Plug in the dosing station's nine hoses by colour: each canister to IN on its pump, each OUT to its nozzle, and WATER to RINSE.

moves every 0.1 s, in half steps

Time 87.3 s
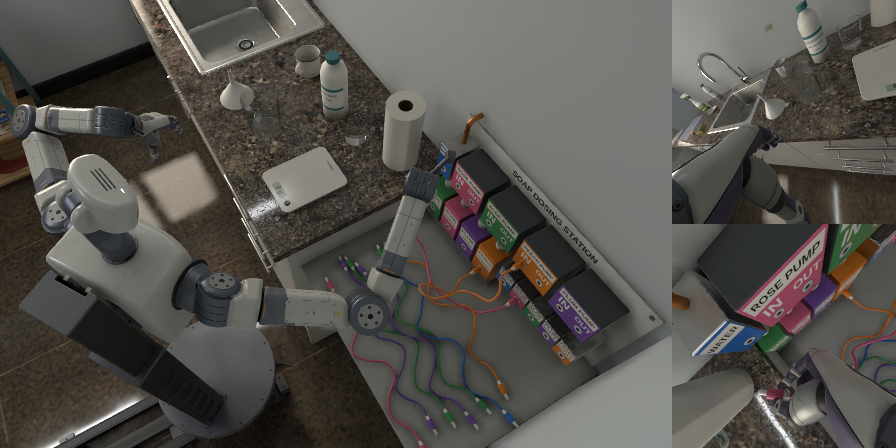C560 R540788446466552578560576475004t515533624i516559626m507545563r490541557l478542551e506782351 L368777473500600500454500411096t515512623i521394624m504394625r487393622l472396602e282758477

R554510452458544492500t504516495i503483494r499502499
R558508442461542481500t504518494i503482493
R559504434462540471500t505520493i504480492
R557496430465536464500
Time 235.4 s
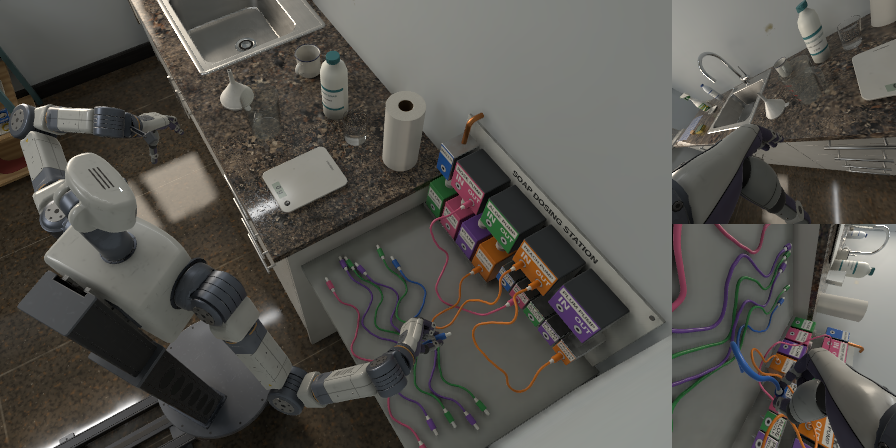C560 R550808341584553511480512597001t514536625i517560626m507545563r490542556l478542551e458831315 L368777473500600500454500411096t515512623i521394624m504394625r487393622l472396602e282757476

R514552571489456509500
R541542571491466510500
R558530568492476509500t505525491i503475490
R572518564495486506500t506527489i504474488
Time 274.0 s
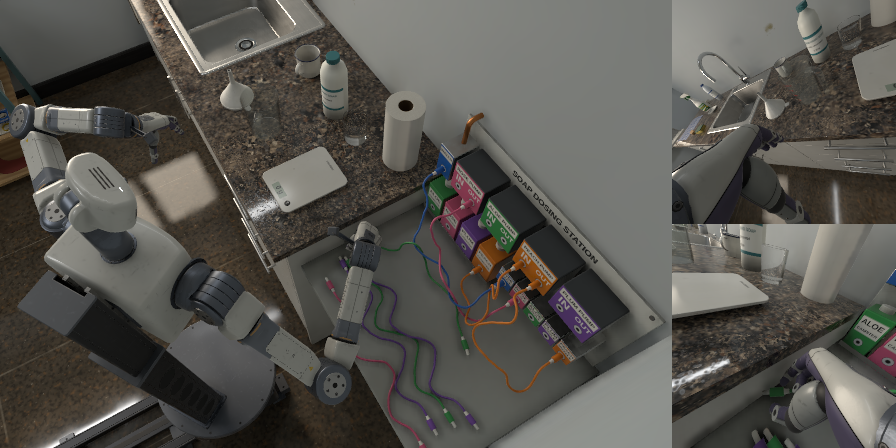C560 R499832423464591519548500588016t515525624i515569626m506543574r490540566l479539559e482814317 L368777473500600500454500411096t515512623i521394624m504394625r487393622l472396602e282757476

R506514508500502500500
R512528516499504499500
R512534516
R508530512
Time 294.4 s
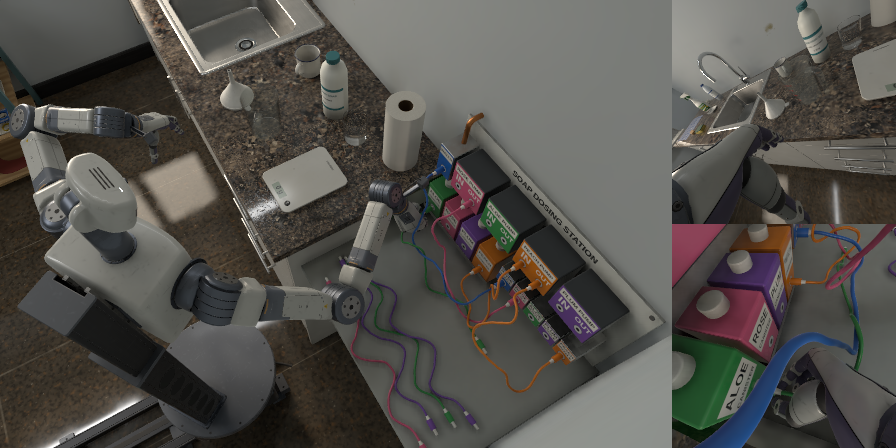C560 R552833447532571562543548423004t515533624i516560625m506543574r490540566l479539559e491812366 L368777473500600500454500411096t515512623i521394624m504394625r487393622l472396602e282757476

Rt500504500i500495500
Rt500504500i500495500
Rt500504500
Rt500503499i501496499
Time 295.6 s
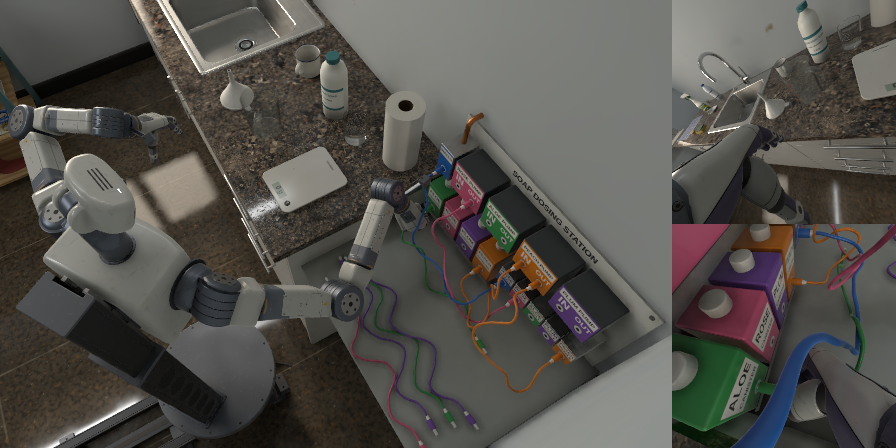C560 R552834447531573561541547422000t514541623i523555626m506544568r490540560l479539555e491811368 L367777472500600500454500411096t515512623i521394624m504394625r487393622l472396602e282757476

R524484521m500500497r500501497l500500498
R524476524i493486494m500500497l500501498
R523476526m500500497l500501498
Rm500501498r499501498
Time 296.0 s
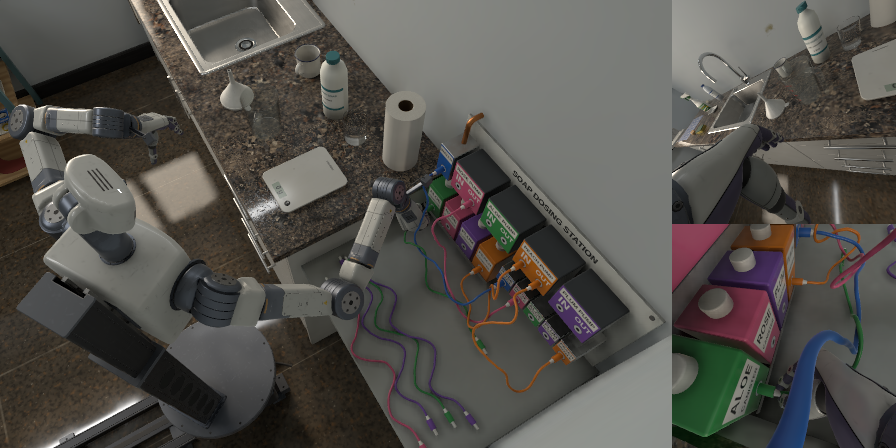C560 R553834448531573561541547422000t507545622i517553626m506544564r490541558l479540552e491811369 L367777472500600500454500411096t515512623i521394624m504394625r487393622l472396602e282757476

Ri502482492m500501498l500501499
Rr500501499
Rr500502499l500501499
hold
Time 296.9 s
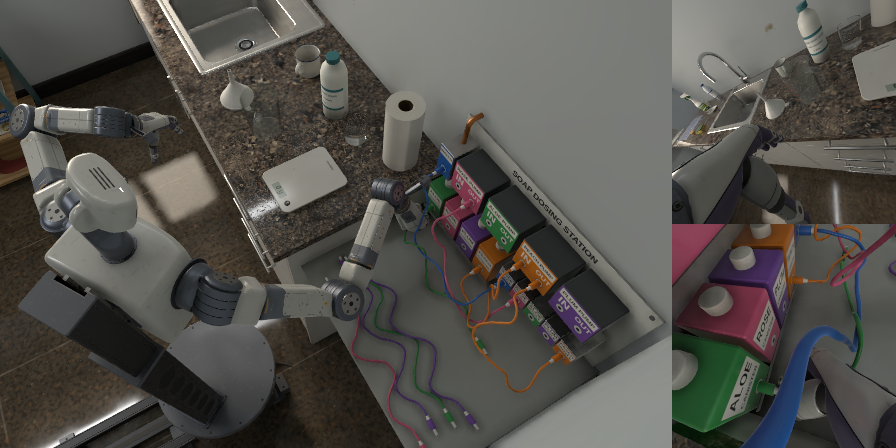C560 R553834448531572561542548422000t511546622i521553626m506545563r490543556l478541551e490812368 L368777473500600500454500411096t515512623i521394624m504394625r487393622l472396602e282757476

hold
R503490497
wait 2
Rt504508497i498485494m500500501r500500501l500500501
Rt504497500i497495497m500499505r500500503l501499503
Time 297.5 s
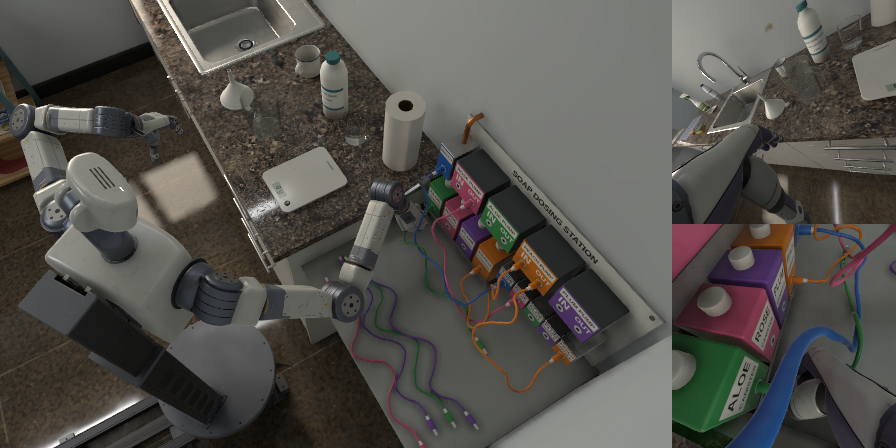C560 R552834447532572562542548423000t512545622i521552626m506545563r490543556l478542551e490812367 L368777473500600500454500411096t515512623i521394624m504394625r487393622l472396602e282757476

Rt503485502i496509500m500498508r500498507l501498507
Rt504481502i498516500m500500506r500497508l500498504
Rt504482501i497518500m500500506r500498506
Rt501490501i497511500m500500502r500499503l500500502
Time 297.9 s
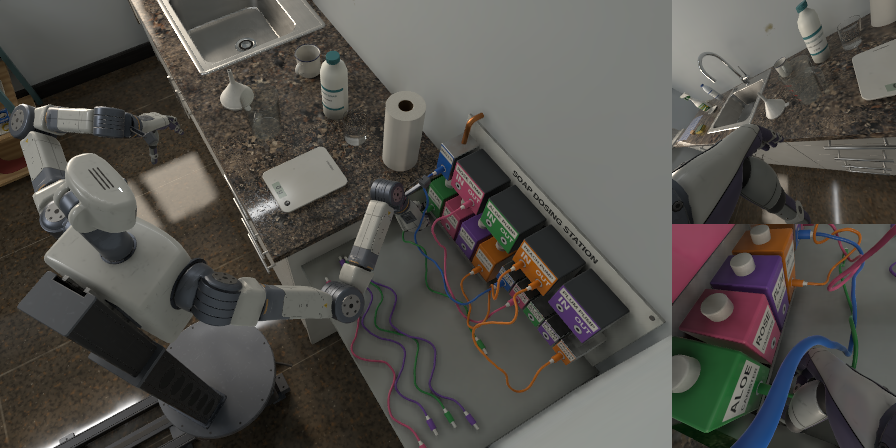C560 R553833447532571562543548423015t515525624i516568625m506544571r490540564l478539556e491812367 L368777473500600500454500411096t515512623i521394624m504394625r487393622l472396602e282757476

Rt500497500i498503500m500500502r500500502
Rt500501500m500500502
R491494492l501500502
R476478476e506500473
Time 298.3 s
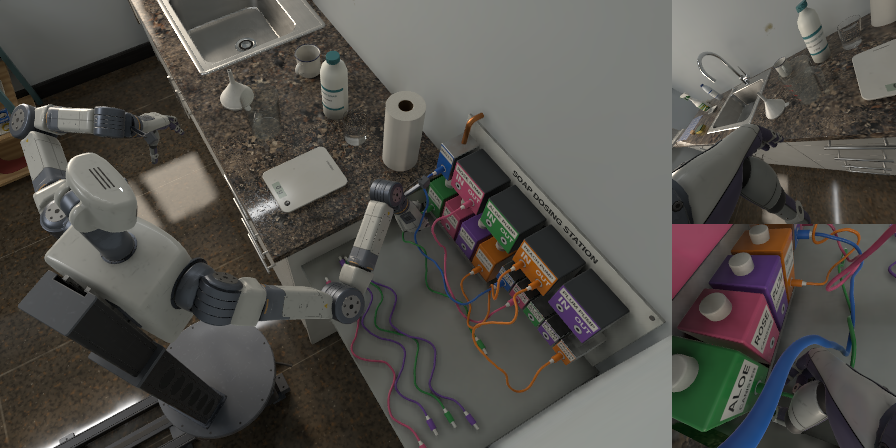C560 R552833447532571562543548423016t515525624i515569625m507543573r490540566l478539558e491812366 L368777473500600500454500411096t515512623i521394624m504394625r487393622l472396602e282757476

R451466459500498500500i500499500e506504452
R422458446500494500500
R416456444499480504500
R432454450497462506500
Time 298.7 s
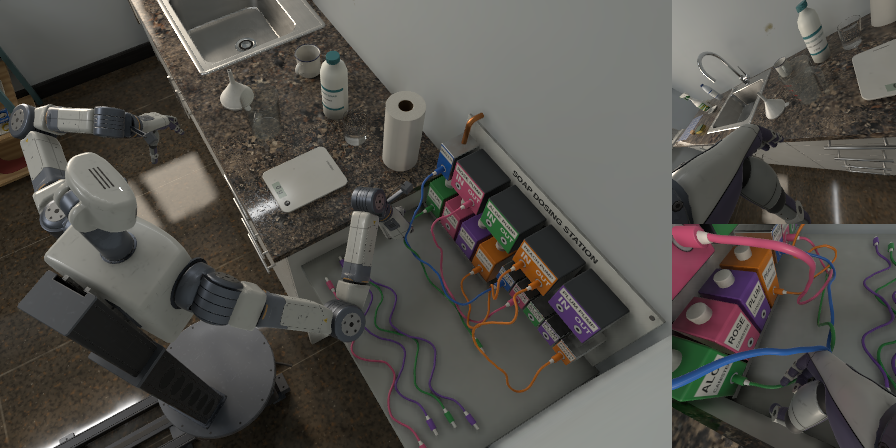C560 R537824436526572565549548427016t515525624i515569625m507543574r490540566l479539559e491813355 L368777473500600500454500411096t515512623i521394624m504394625r487393622l472396602e282757476

R452452455496448507500
R461450457498442509500e520470424
R464448460499440507500m499500501
R462448461499440507500e516462434
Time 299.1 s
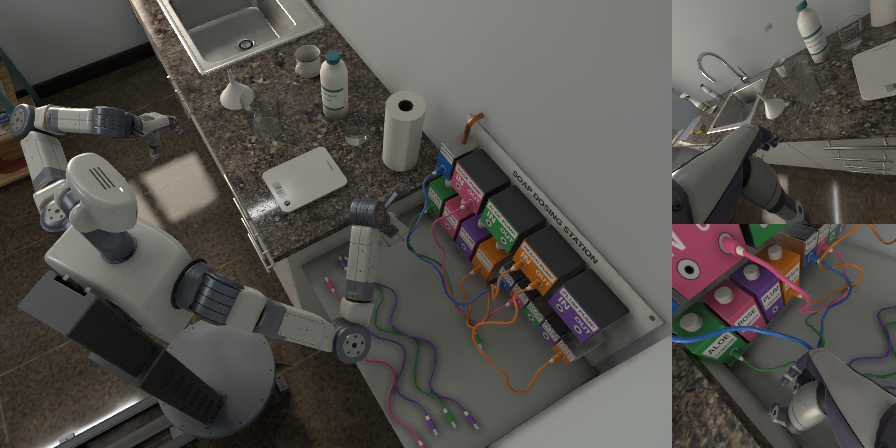C560 R527814428495574567572550451016t515525624i515568625m506543574r490540566l479539559e494808340 L368777473500600500454500411096t515512623i521394624m504394625r487393622l472396602e282757476

R461450463499440507500m500500501e519446431
R464452465498442509500e516446440
R475458456495444503500
R492472440488444495500
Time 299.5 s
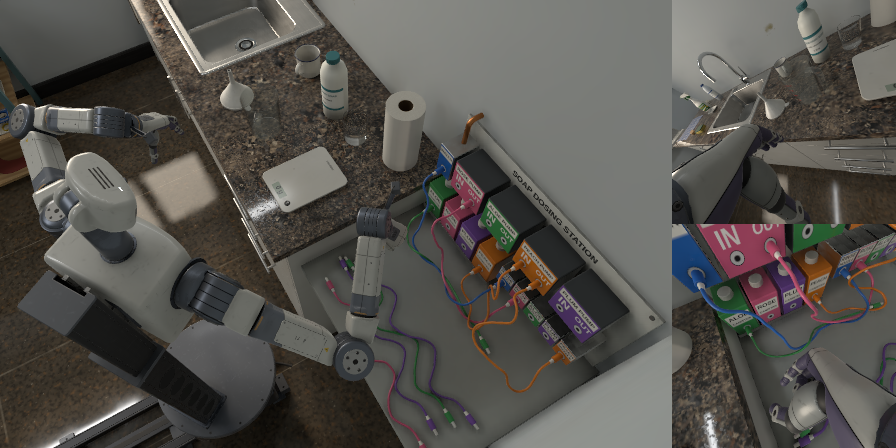C560 R520805419467575557584551481016t515525624i515568625m506543574r490540566l479539559e497799328 L368777473500600500454500411096t515512623i521394624m504394625r487393622l472396602e282757476

R511488421482448487500
R526498408479450479500
R534506399476452473500
R535510397474454472500
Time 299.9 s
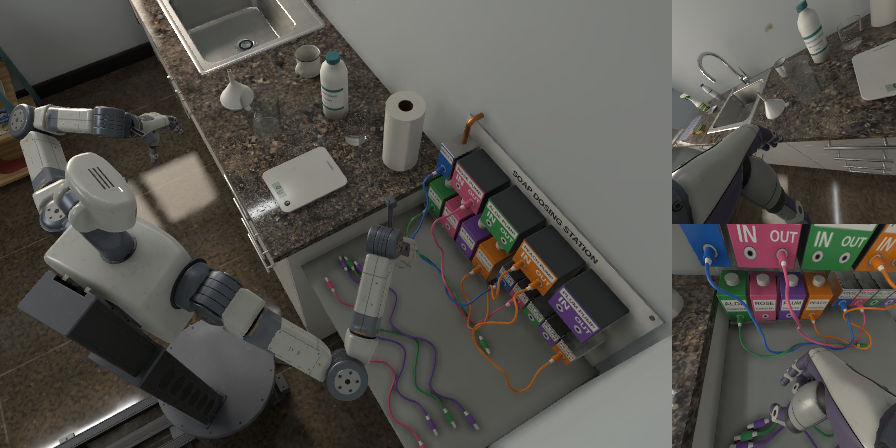C560 R525805399464588532593536506016t515525624i515568625m506543574r490540566l479539559e494796317 L368777473500600500454500411096t515512623i521394624m504394625r487393622l472396602e282757476

R537510399476454470500
R535510400477454472500
R535510397476454470500
R534510396474454472500
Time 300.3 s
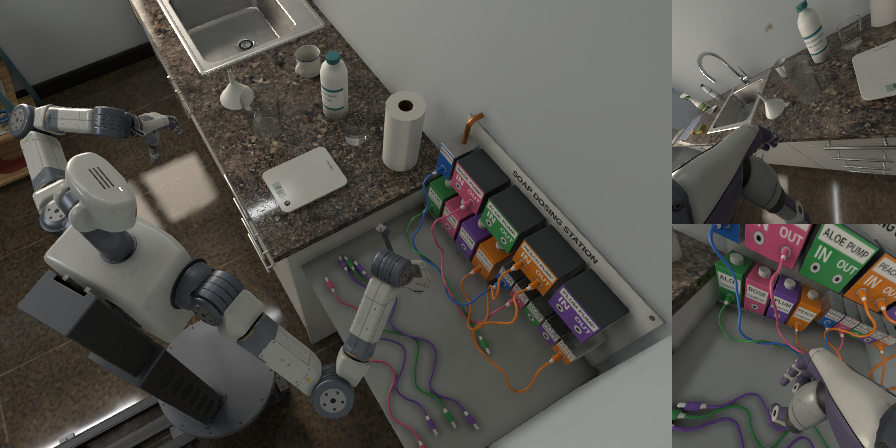C560 R531807380474596510593522528016t515525624i515568625m506543574r490540566l479539559e486801308 L368777473500600500454500411096t515512623i521394624m504394625r487393622l472396602e282757476

R532512398474454472500
R532512398476454470500
R534512396476454470500
R534512396476454470500
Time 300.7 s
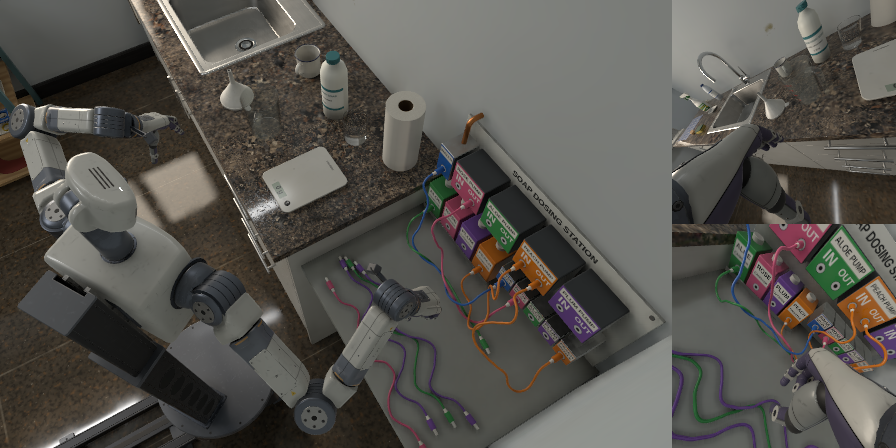C560 R539810355497599485582511556016t515525624i515568625m506543574r490540566l479539559e477806300 L368777473500600500454500411096t515512623i521394624m504394625r487393622l472396602e282757476

R531512396474454472500
R531514396473452470500
R531516399473456470500
R532520408474466469500e446520476
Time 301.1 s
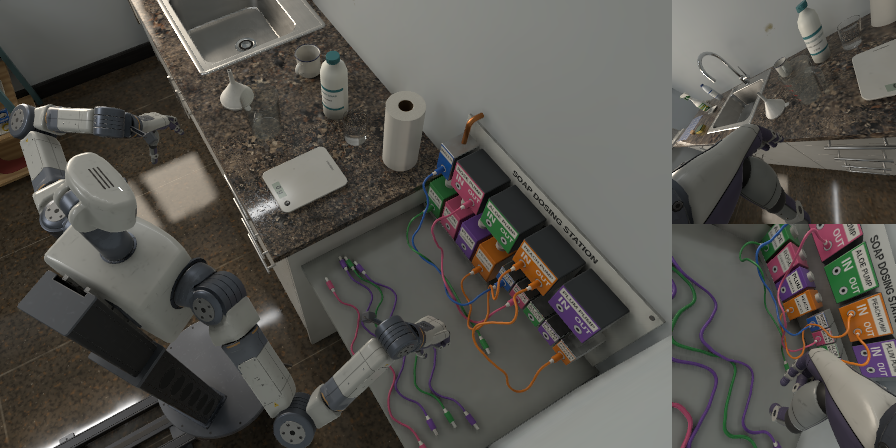C560 R546813334524593471563508577016t515525624i515568625m506543574r490540566l479539559e465809293 L368777473500600500454500411096t515512623i521394624m504394625r487393622l472396602e282757476

R530526436473488470500e457522488
R526534480474518472500e475522501
R521540516476538473500
R519540530477546472500
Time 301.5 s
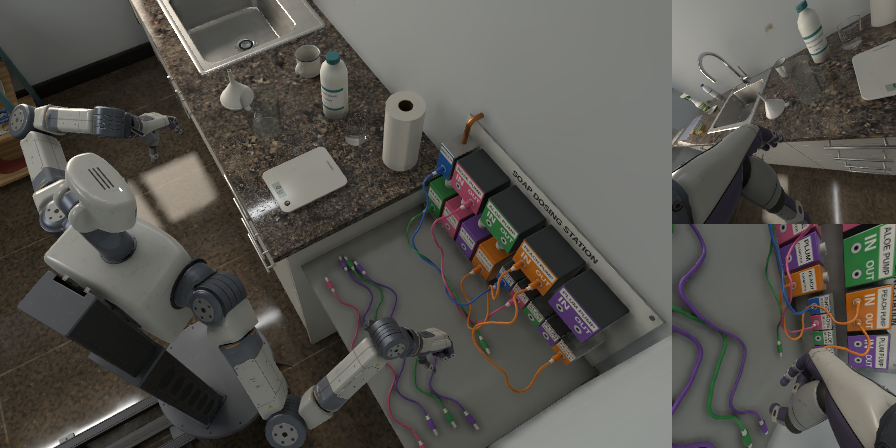C560 R552819329534580451574509567016t515525624i515568625m506543574r490540566l479539559e459813293 L368777473500600500454500411096t515512623i521394624m504394625r487393622l472396602e282757476

R520540531477548472500
R523540531480550471500
R539546535484542475500
R565558545488526484500
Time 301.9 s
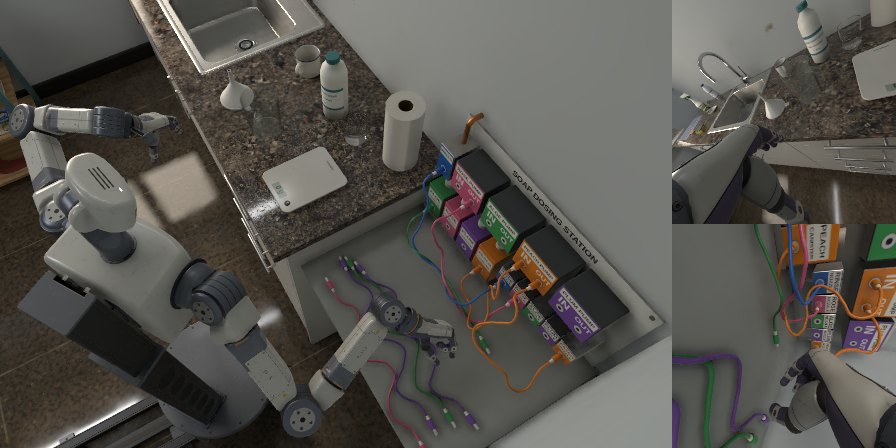C560 R558828335529567431592501540016t515525624i515568625m506543574r490540566l479539559e466816300 L368777473500600500454500411096t515512623i521394624m504394625r487393622l472396602e282757476

R588554555492514491500
R601532561
R600512560
R585502549
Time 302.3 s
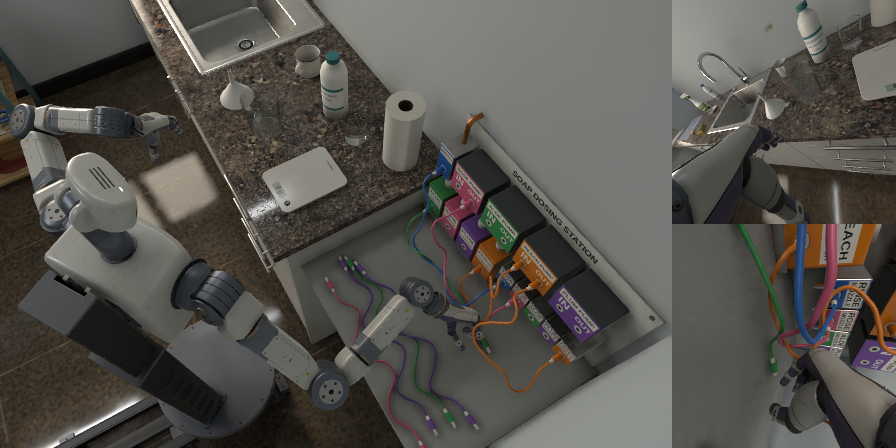C560 R578834346527564428594500535016t515525624i515568625m506543574r490540566l479539559e481813314 L368777473500600500454500411096t515512623i521394624m504394625r487393622l472396602e282757476

R559502534
R528500517
hold
R500498500i500501500
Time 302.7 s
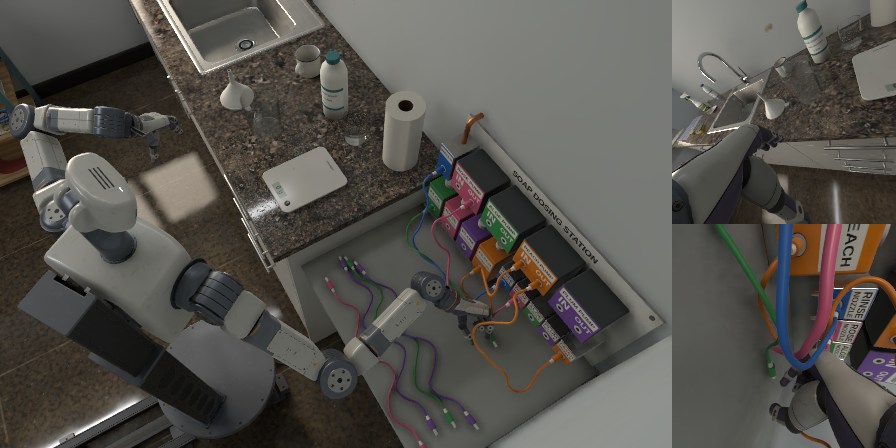C560 R583834349528564428593500536015t515525624i515567625m506543574r490540566l479539559e486811320 L368777473500600500454500411096t515512623i521394624m504394625r487393622l472396602e282757476

hold
hold
hold
hold
R519504512500498500500i500502500
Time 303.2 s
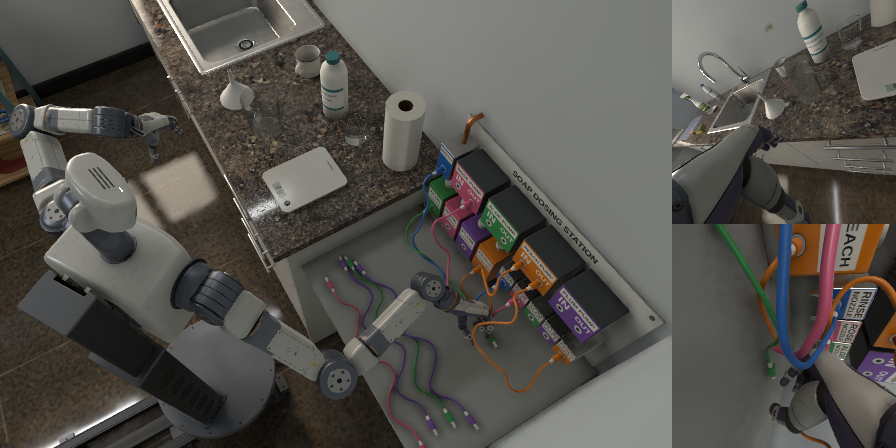C560 R583834349528564429593500536015t515525624i515568625m506543575r490540566l479539559e486811320 L368777473500600500454500411096t515512623i521394624m504394625r487393622l472396602e282757476

R537506522
R547506529500496500500
R543506527
R528502520
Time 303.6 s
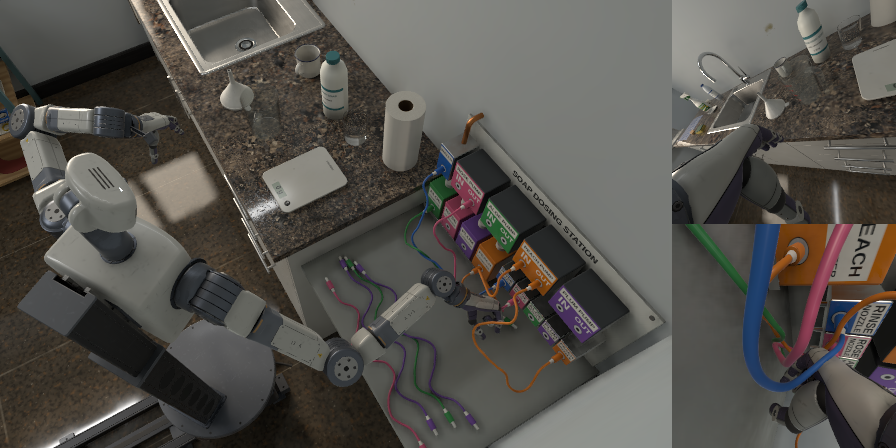C560 R591836353529564429592500538016t515525624i515569625m507543574r490540566l479539559e490809327 L368777473500600500454500411096t515512623i521394624m504394625r487393622l472396602e282757476

R513498509500498500500i499501500
R506496505m499501501
Ri499500500m499502501
hold
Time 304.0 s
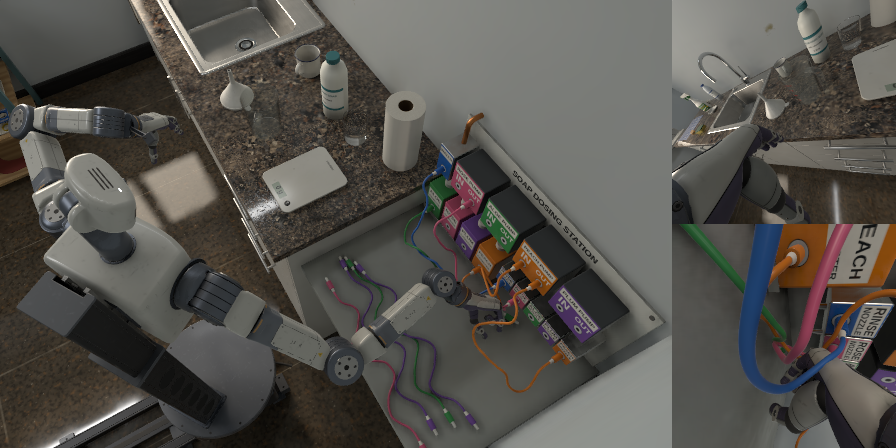C560 R592836354531564430592499540016t515525624i515569625m506543574r490540566l479539559e490809328 L368777473500600500454500411096t515512623i521394624m504394625r487393622l472396602e282757476

hold
Ri500499500m500501501
Rr500501501
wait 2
R484494494i500499500
R464494481
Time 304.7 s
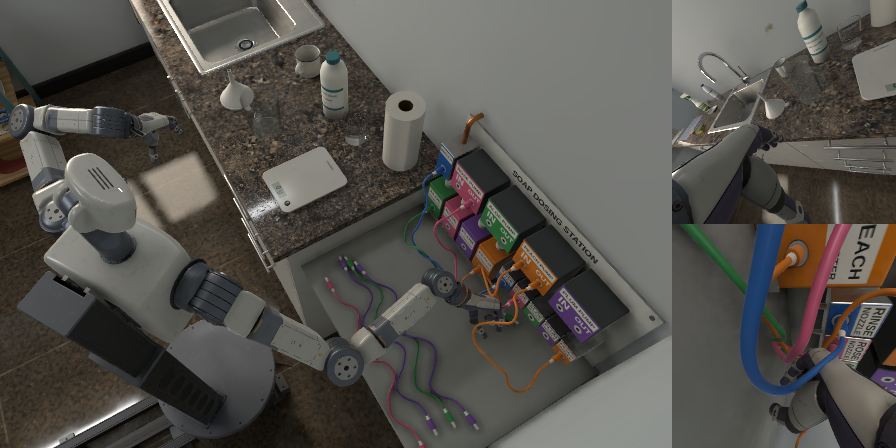C560 R591836354531564430592499540016t515525624i515569625m506544574r490540566l479539559e490810327 L368777473500600500454500411096t515512623i521394624m504394625r487393622l472396602e282757476

R443494468e474506442
R430494459e464508433
R422490455r500499500
R424488456m500499500
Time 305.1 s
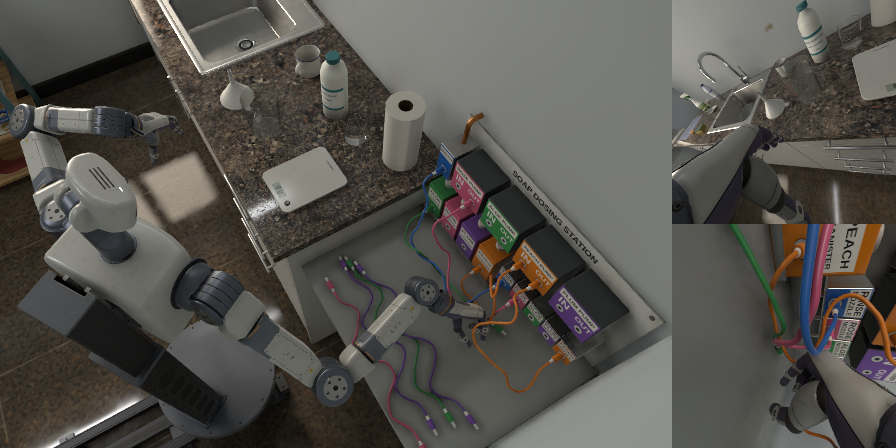C560 R580835348531564430592500540016t515525624i515568625m506544575r490541567l479539560e482811314 L368777473500600500454500411096t515512623i521394624m504394625r487393622l472396602e282757476

R427480456
R430476456
R435474461
R447478469
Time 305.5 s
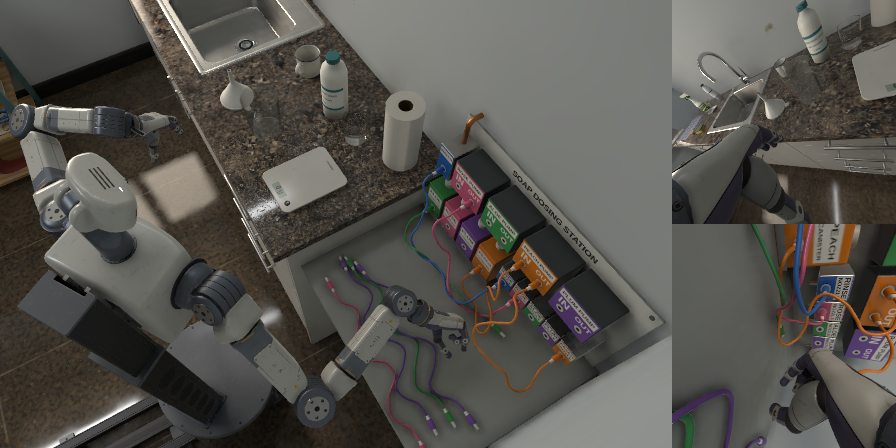C560 R564830339531564430592500540015t515525624i515568625m506543575r490540567l479539560e472814304 L368777473500600500454500411096t515512623i521394624m504394625r487393622l472396602e282757476

R469486480
hold
R499500499
hold
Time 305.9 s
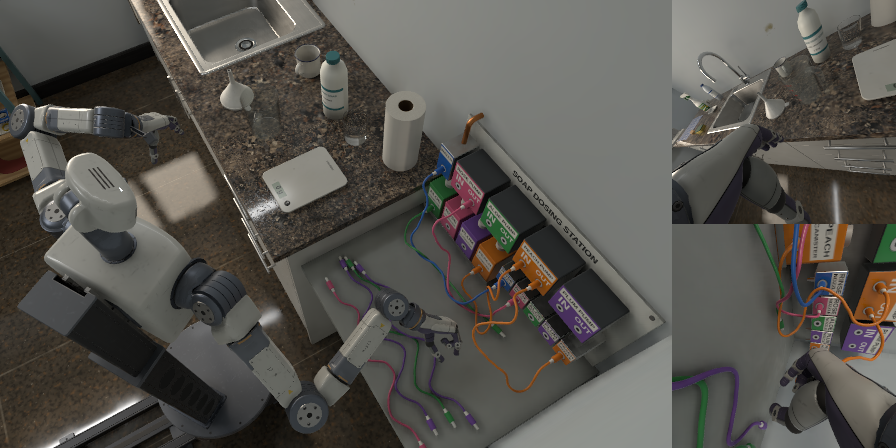C560 R560828336530564430592500539015t515525624i515568625m506543575r490540567l479539560e469815302 L368777473500600500454500411096t515512623i521394624m504394625r487393622l472396602e282757476

hold
hold
hold
R505500497512502505500t500498500i500502500
R509500492525504509500
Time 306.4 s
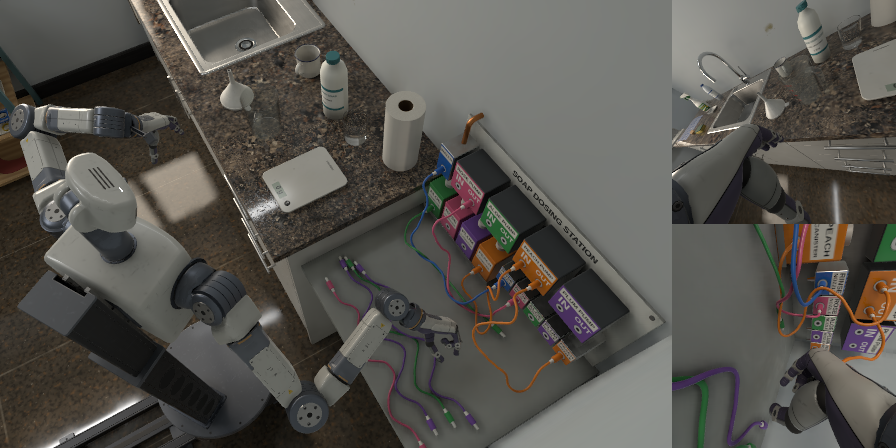C560 R560828336529566431592500539016t515525624i515568625m506543575r490540567l479539560e469815302 L368777473500600500454500411096t515512623i521394624m504394625r487393622l472396602e282757476

R513500488533506511500i500502500
R513500485536506514500
R515500484539506513500
R516500485539506513500
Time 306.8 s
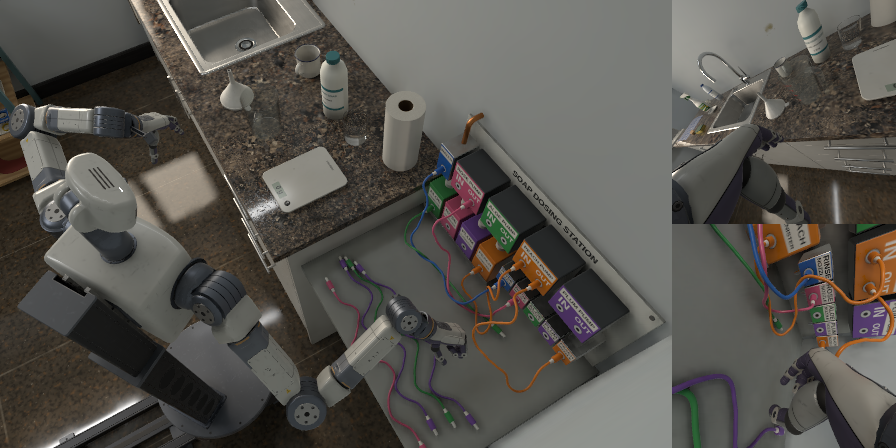C560 R562829334520584449594499535018t515523624i515570625m506543575r490540567l479539560e469818305 L368777473500600500454500411096t515512623i521394624m504394625r487393622l472396602e282757476

R516502485539506513500
R516502485538506515500e508502509
R515502484538504515500
R515500484539504513500
